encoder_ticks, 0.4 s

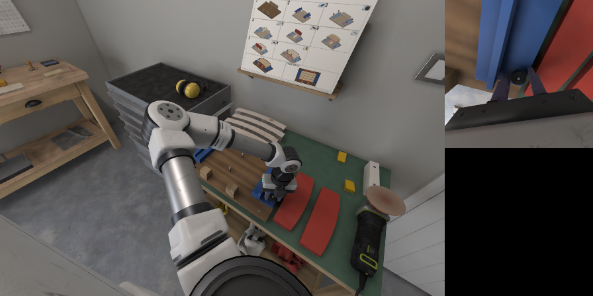R joints -53 105 112 122 89 64 96, 640 -23 44, 0 0 -100, 31 -95 0, 38. Torso joints 668. Base. Head 22 45. Camera 245 30 662, 66 27 -71, 37 -93 0
1450,3238,3323,3439,3058,2774,3135,38,668,0,0,2048,2298,2559

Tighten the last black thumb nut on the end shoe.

1452,3243,3327,3439,3054,2767,2591,38,668,0,0,2048,2297,2559
